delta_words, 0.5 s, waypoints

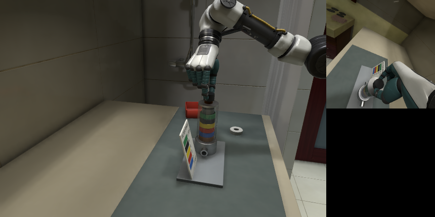R 128 208 642, 10 99 -7, -52 0 -86, 14, tips 15 27 124, 15 66 125, 7 45 63, -10 43 56, -22 41 51. Base. Camera 410, 0 37 93, 100 1 0

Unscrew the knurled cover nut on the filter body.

R right 1 away 1 cw 53 open 9t500494501i500508499m500498507r501498506l501498505 B500500500
